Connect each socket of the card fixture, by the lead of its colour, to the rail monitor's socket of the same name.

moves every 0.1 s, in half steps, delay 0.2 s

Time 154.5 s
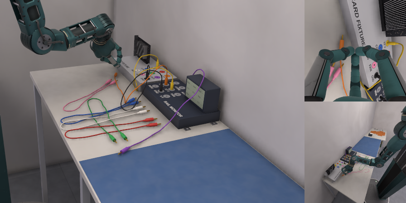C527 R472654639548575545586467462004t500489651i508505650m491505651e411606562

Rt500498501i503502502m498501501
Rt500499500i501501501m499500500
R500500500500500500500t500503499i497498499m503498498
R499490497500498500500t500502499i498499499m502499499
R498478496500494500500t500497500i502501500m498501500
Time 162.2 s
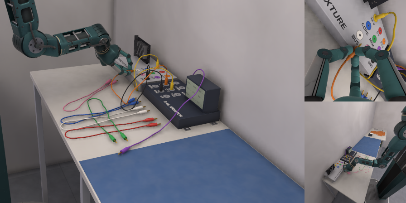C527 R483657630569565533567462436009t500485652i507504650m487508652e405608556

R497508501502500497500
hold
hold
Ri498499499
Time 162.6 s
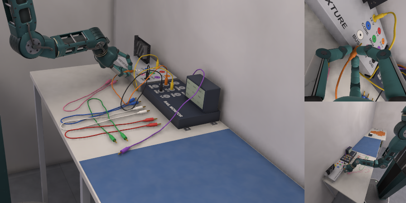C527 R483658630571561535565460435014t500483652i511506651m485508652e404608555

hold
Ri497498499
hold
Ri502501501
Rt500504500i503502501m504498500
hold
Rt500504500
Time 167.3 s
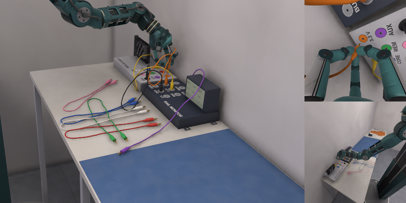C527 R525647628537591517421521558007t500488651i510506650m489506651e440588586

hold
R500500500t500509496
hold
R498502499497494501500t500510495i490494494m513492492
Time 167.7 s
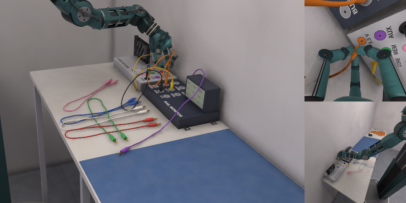C527 R525648628537591518421521558007t500488651i510506650m489506652e440588586

R498506499489488502500
R500508500489488502500
R501508503
R500510500
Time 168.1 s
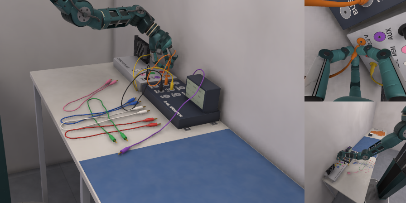C527 R524649628535592516419522554007t500488652i510506650m489506652e440588586

R500508500
R500508500
R500508500
R498512499
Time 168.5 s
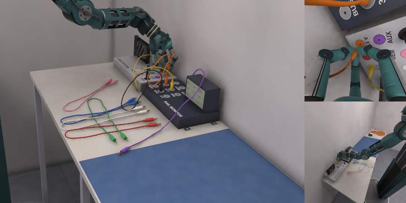C527 R524651628535593515417523551007t500488651i510506650m489506652e441587586

R498512499
R498514499t500511494i488493493m515491491
R498516499t500513494i486492492m517490490
R498520499t500514492i484491490m519489488
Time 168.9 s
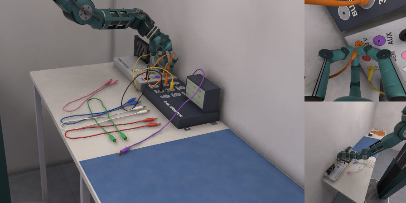C527 R524652628535592515417523551007t500488651i510506650m489506651e441587587

R501518498
R500520500t500515492
R500522500
R500526500
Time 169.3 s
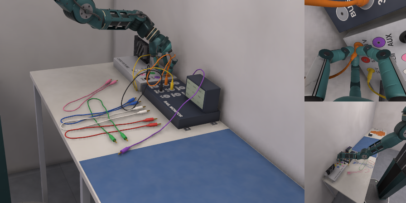C527 R524654628535592515417523551006t500488651i509505650m489506651e442586587

R501530498
R501528498
hold
hold
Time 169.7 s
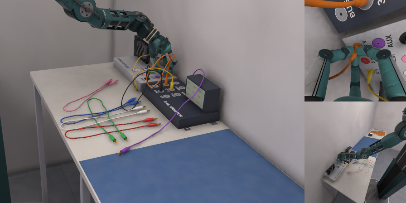C527 R524655628535592515417523551006t500488651i509505649m489506651e443585588

R500510500500500500500t500514493i486492492
R500502500t500507496i492495496m511493493
R500500500500500500500t500498500i502501501m500500499
Rt500493501i508504503m494503501
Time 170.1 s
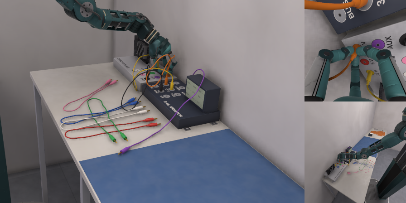C527 R524655628535592515417523551006t500488651i509505649m489506651e442585588

R497496498t500492501i509505503m494504501
R495488497m494503501
R493476496t500498500i503502501m498501501
R493464496503500499500i501500500
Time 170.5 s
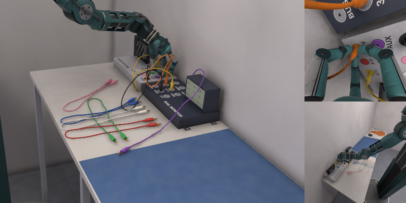C527 R524655628535592515417523551018t500482652i515509652m485509652e441587587

R482452491513504494500
R467446481525508490500i499500500
R448450466543518489500
R438454455559528493500
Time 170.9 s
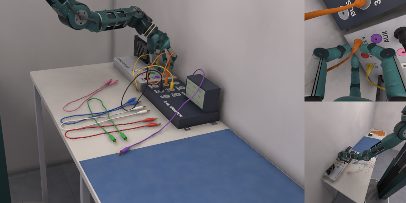C527 R522648627537591519418523553023t500480652i517510652m483510653e436592583

R441466440568538501500
R450478427571546512500
R460490419570552521500
R468498420566554526500t500501500i498499500m502499500
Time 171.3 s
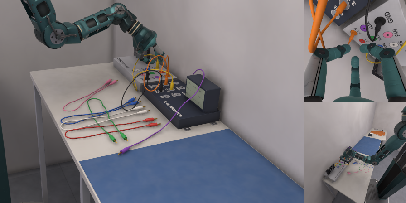C527 R510638618547577544431501573023t500480652i517510652m483510653e419604566

R472500422562556529500t500505500i496497500m505497500
R472500425560556529500
R474500426559556531500t500505500i495497500m506497499
R476498427558558533500t500505500i495497500m506497499
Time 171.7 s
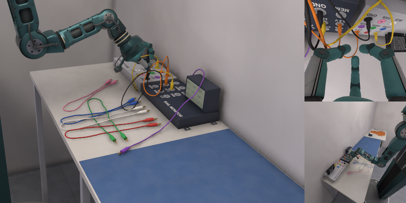C527 R502636599557558558474446580017t500483652i514508653m486508653e404608552

R476498427558558533500t500505500i495497500m505497500
R476498427558560533500t500505500i495497500m504498500
R475498424555560533500t500505500i495497500m505497500
R476498423555560533500t500505500i495497500
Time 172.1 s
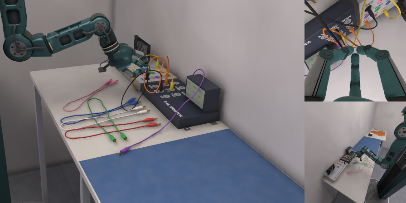C527 R497635585568549554515418555005t500488652i510506653m491505653e398608550

R476500420552562534500t500502499i497498498m503498498
R477508418551562535500t500505498i493496496m507496496
R482532431550556540500i492496496
R490558449549546546500t500505498
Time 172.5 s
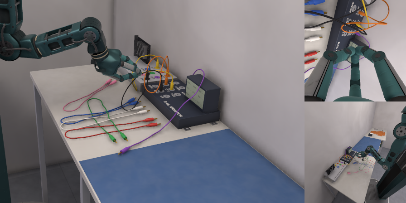C527 R492635565579548538553416497000t500492653i507504654m493504653e392608551

R499570468543534547500
R504570486536524544500
R505560496527514536500
R504544498519508526500
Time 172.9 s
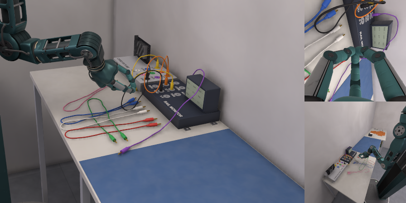C527 R490646556573560532568441456000t500492653i506504654m493504653e397609550

R503524499512504515500
hold
R499500502499500502500
hold
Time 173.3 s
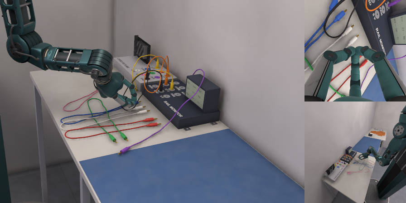C527 R490656555563569537573464443000t500492653i506504654m493504653e405608547

Ri494496496
hold
R509506504t500502498i496498497m504498497
R521510511t500496499i503501498m497502498
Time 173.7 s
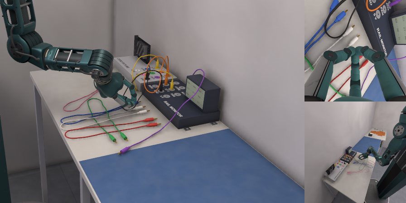C527 R490656555562569536574464443000t500492653i506504654m493504653e405608547

R527514517t500492499i508504499m492504499
R529516519t500492500i508505500m492505500
R528520516500502500500
R525524514
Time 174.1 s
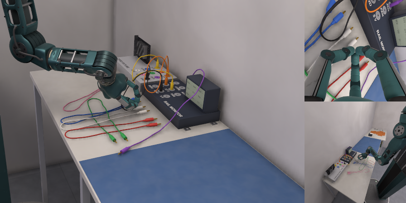C527 R494658558562569536574464443009t500486652i511506652m489506652e409608546

R517524511i501500500m499500500
R508524505
R503518502
R502514501
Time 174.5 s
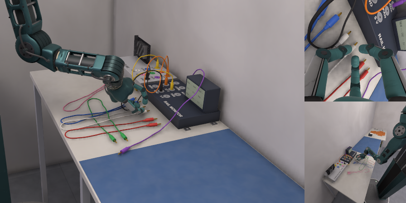C527 R499663561562569536573464442018t500483652i515509653m485509652e413607546

R500510500
R500506500t500502500i498499500m501499500
R500506500t500505500i495497500m504498500
R500508500
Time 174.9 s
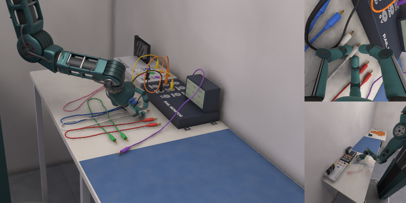C527 R499666561562569536573464442018t500483652i515509653m485509652e413607546

R500508500t500499500i498499499m501500500
R500510500t500502499i497498498m504498498
Ri497498497
Rt500502499
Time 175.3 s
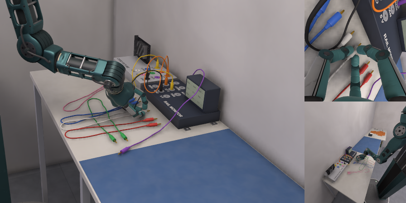C527 R499666561563569536573464442010t500487652i511506652m487507652e414607546

R500502500
R500494500
R498482499
R499470497498502499500i501500501
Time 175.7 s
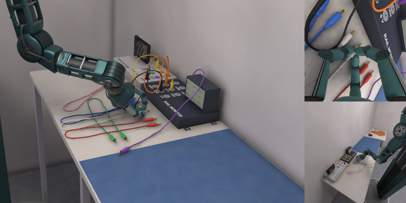C527 R499667561563569536573464442007t500487651i508505650m487507652e414607546

R499462490498506499500
R500458481500508500500m503498498
R505460467501514498500
R509462453501520498500
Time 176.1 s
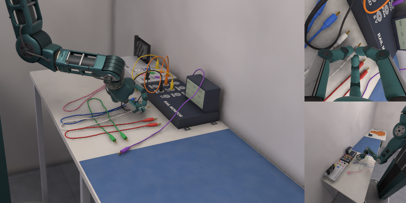C527 R499661560563570534572463441008t500487652i508505650m487507652e412607546

R510464440500528500500
R510466430500534500500
R511468424500538500500
R513468418500540500500
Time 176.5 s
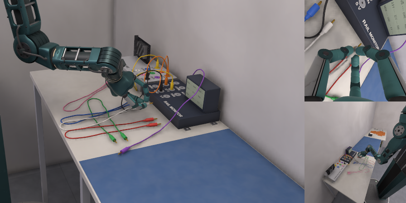C527 R501652548569569522560464429008t500487652i509505651m487507652e410607545

R512470412500540500500
R507476409500542500500
R502486406500542500500
R497494405500542500500
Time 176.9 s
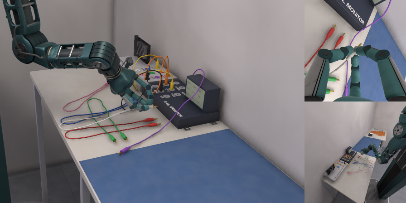C527 R504645529572569502537464414008t500487652i509505651m487507652e411607543

R493502405498542499500
R490508405498542499500
R486512408500542500500
R483518408500542500500
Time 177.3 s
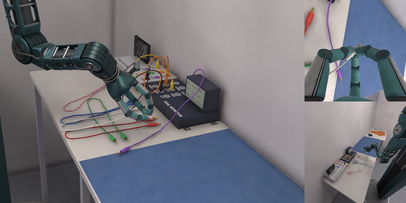C527 R503644508569569480509464407008t500487652i509505651m488507652e411607540

R479524410500540500500
R476528415500538500500
R476532423497534501500
R475534432497530501500
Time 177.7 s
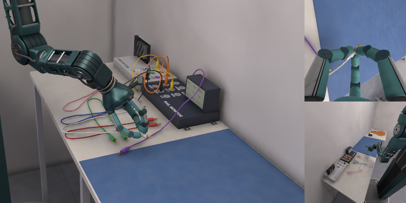C527 R499648490561569463484465408008t500487652i509505651m488507652e411607538

R475534439500528500500
R477532444500526500500
R480528454500520500500
R485526461500516500500
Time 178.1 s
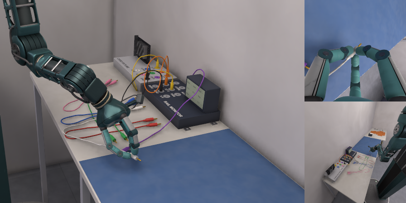C527 R493656472550569448461464415008t500487652i509505651m488507652e412606535

R490526472500512500500
R492526483500508500500
R495522490
R497518493m502498499
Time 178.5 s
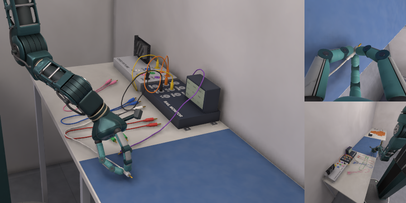C527 R490661465544569443452464420008t500487652i509505651m488507652e413605533

R499510497t500501500m501499500
R500504500500502500500t500499500m499500500
Rt500499500i501501500
Rt500498500i502501500m498501500
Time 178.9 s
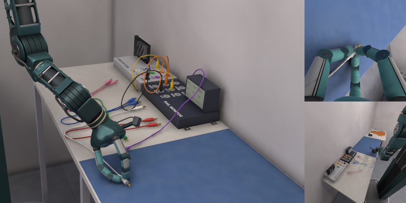C527 R489665463543569442451464421009t500487652i509505651m487507652e413605531

Rt500497500i504502500m497502500
Rt500496500i506503501
Ri506503501
Rt500498500i504502501
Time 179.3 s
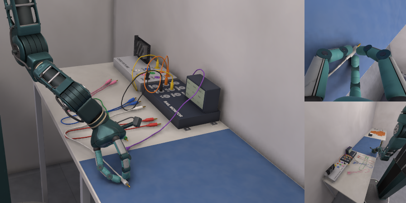C527 R489665463543569442450464421013t500484652i510506651m485508652e413605531

Rt500499501i503501501m499501501
R500498500
R500492500t500499500
R500486500
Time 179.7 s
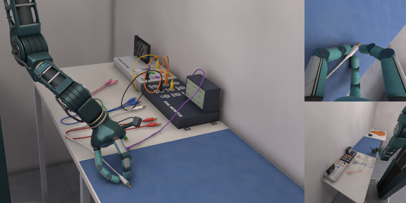C527 R489665463543569442450464421021t500481652i516509652m483510652e413605532

R500488500
hold
hold
R499482502
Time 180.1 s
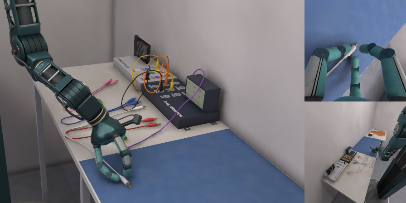C527 R489663463543569442450464421022t500480652i517510652m483510653e413605532

R497464508
R496454528
R494456553500502500500
R490470582501504503500
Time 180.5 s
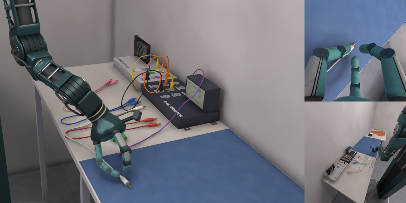C527 R489658465543569442450464421022t500480652i517510652m483510653e411606534

R486486603501506503500
R485496612502506501500
R486498613503508502500
R486498613503508502500
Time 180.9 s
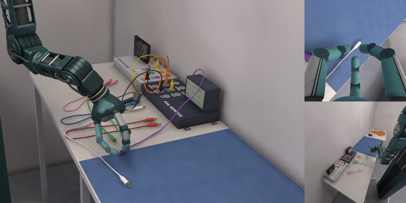C527 R486653483540570441448464422022t500480652i517510652m483510653e402608547

R486498613503506502500
R485498612502506501500
R486498606503506499500
R490500593503504499500
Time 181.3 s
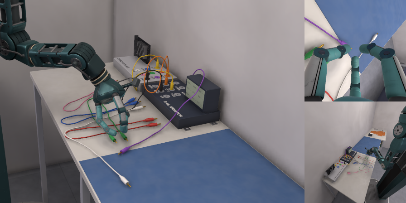C527 R483652508535572440445465425022t500480652i517510652m483510653e390608552

R492506576
R492516552
R495522530502500501500
R499516513
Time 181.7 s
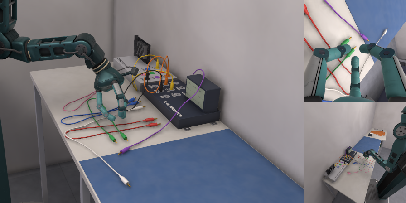C527 R481653526534572440443465426022t500480652i517510652m483510653e385608550

hold
hold
hold
R507506490m502499499
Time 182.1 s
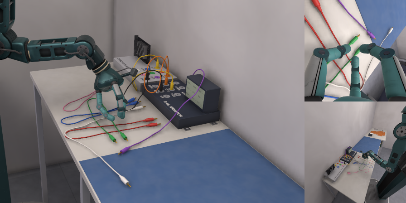C527 R481655529534573440443465426022t500480652i517510652m483510653e385608549

R512512477t500503499i496497498m506497497
R517518470500502500500t500501500i499499500m502499500
R519520467i499499500m501499500
R519524471503502499500t500502499i497498499m503498499
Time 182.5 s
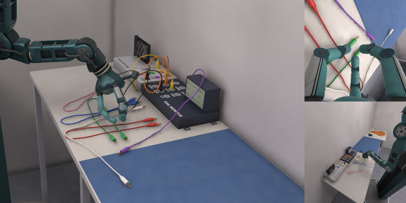C527 R482657526533573440443465426018t500482652i515509651m486508651e386608550

R514526478t500499500i501500500m499500500
R507524485500500500500t500503499i497498498m503498498
R503522492i498499499
R501516498m503498499
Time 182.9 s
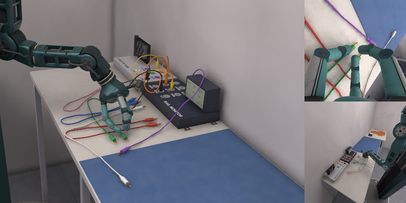C527 R486663520533574441442466426015t500482651i514508651m487507651e391608550

R500512500
R500508500t500498501i502501502m497502502
R500506500t500501500i499500500m500500501
R500506500m501500500
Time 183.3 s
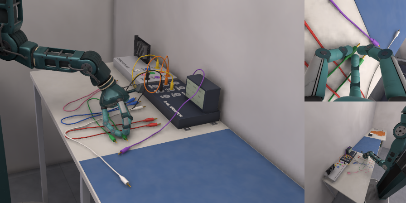C527 R486666520533573440442466426010t500485651i512507650m490506650e392608550

R500508500i497498499
R500508500i499499500
Ri499499500m502499499
R498508499
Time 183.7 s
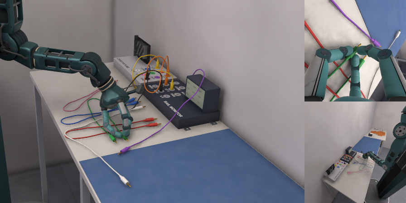C527 R486667520533573440442466426010t500486651i511506650m489507651e392608550

hold
R497500501
R499492502
R502480504500498500500
R506470506500496500500t500502500
R510466514500486500500
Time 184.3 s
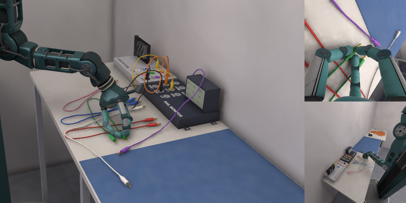C527 R486666520533573441442466426010t500485651i510506650m489506651e392608550

R516468523500476500500t500501500
R522476529500466500500t500501500i499499500m501499500
R525486528500462500500t500502501i499500502m500500502
R517494518500474500500m500500502
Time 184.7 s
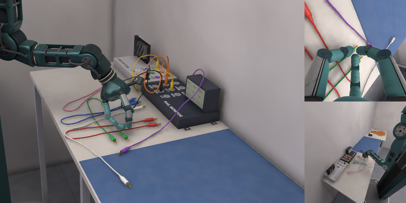C527 R488660523539573444450466421007t500487651i510506650m490506650e392608550

Rt500499501i502501501m498501501
Rt500503499i496498498m504498498
R500500500t500498500i502501500m498501500
R497488501500502500500t500493501i507504501m493504501
